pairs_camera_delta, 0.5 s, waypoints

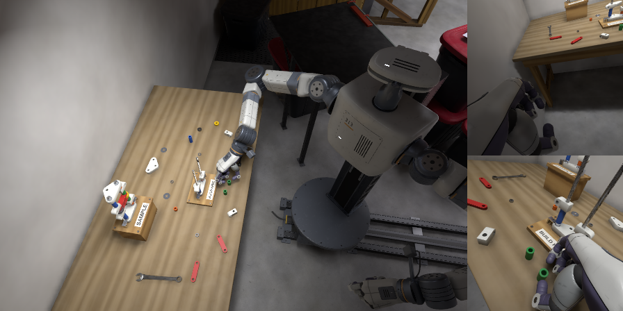R -20 115 1295, 12 82 56, -94 28 -20, 17, tips 17 24 106, 17 70 108, 6 43 74, -10 40 66, -21 39 59. L 398 399 941, -7 25 97, 97 -19 12, 16, tips 18 -26 107, 17 -68 108, 6 -44 74, -10 -40 66, -21 -39 59. Base. Camera 1157, -4 -56 -83

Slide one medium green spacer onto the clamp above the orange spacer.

R: position x=+1 y=+11 z=+13 rotation rx=+0.0 ry=+0.0 rz=+0.1 grip=+1 thumb thumb_x=+0 thumb_y=+0 thumb_z=+0 index index_x=+0 index_y=+0 index_z=+0 middle middle_x=+0 middle_y=+0 middle_z=+0 ring ring_x=+0 ring_y=+0 ring_z=+0 little little_x=+0 little_y=+0 little_z=+0 | L: position x=+0 y=+0 z=+0 rotation rx=+0.2 ry=-0.5 rz=-0.5 grip=-1 thumb thumb_x=+0 thumb_y=+0 thumb_z=+0 index index_x=+1 index_y=+0 index_z=+0 middle middle_x=+0 middle_y=+0 middle_z=-1 ring ring_x=+0 ring_y=+0 ring_z=+0 little little_x=+0 little_y=+0 little_z=+0 | base forward=+0 left=+0 turn_left=+0.0
